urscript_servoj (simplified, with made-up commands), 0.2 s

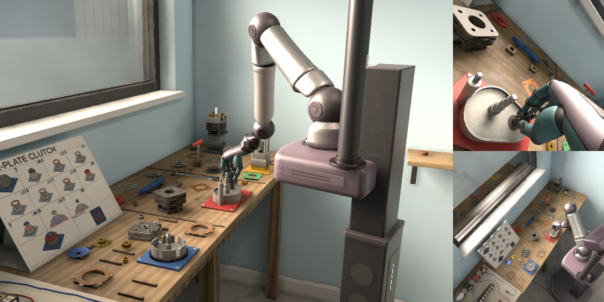R joints 18 53 -12 117 -44 -38 14, 486 -147 81, 8 -8 -99, 98 16 6, 15, tips 16 32 124, 22 61 125, 4 62 125, -13 58 121, -26 58 106. Torso joints 813. Base. Camera -424 1196 618, 55 -79 -26, -82 -57 1
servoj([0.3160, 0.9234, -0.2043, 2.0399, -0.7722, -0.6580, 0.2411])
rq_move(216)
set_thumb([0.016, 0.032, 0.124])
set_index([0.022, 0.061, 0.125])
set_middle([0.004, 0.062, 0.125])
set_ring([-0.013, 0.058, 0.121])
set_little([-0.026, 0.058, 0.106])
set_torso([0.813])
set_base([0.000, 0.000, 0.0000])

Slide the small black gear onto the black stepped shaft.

servoj([0.3940, 0.9212, -0.1600, 2.0084, -0.9631, -0.6330, 0.3445])
rq_move(255)
set_thumb([0.016, 0.044, 0.120])
set_index([0.021, 0.056, 0.123])
set_middle([0.004, 0.059, 0.123])
set_little([-0.027, 0.064, 0.109])
set_torso([0.812])
